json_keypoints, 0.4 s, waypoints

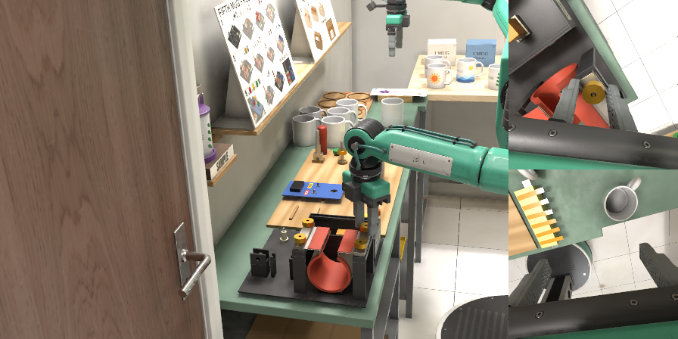R 517 -397 307, 0 0 -100, 0 -100 0, 110. L 381 585 144, 0 -2 -100, -78 62 -1, 34. Base. Camera 69 1851 849, 38 -84 -39, -92 -38 -7
{"right": {"points": [516.8, -396.6, 426.6, 516.6, -331.6, 306.6, 516.6, -461.6, 306.6]}, "left": {"points": [381.1, 586.4, 263.9, 359.9, 601.3, 143.6, 402.3, 567.8, 144.1]}, "base": [0.0, 0.0, 0.000]}

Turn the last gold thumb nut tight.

{"right": {"points": [516.8, -396.5, 426.8, 516.7, -331.4, 306.8, 516.6, -461.4, 306.7]}, "left": {"points": [381.7, 586.7, 264.0, 355.1, 577.7, 144.2, 407.4, 591.6, 143.8]}, "base": [0.0, 0.1, 0.000]}
